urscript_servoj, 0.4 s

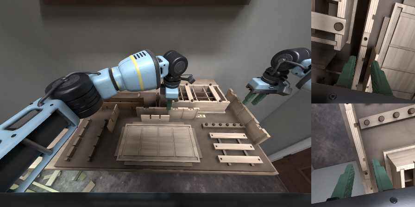R joints 121 62 -99 81 -85 90 20, 533 -461 1015, 1 1 -100, 2 100 1, 34. L joints 110 -3 -84 66 86 -96 -24, 525 -62 1004, 0 1 -100, -100 3 0, 28. Torso joints 451. Base. Head 0 45. Camera 169 0 1368, 71 0 -71, 0 -100 0
servoj([2.1190, 1.0793, -1.7250, 1.4059, -1.4812, 1.5773, 0.3445]) # right
rq_move(176) # right
servoj([1.9255, -0.0438, -1.4626, 1.1437, 1.5023, -1.6718, -0.4174]) # left
rq_move(190) # left
set_torso([0.451])
set_base([0.000, 0.000, 0.0000])
set_head([0.0015, 0.7839])

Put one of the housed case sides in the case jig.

servoj([2.1187, 1.0803, -1.7246, 1.4076, -1.4826, 1.5755, 0.3445]) # right
servoj([1.9221, -0.0401, -1.4635, 1.1459, 1.4984, -1.6668, -0.4160]) # left
set_head([0.0041, 0.7825])
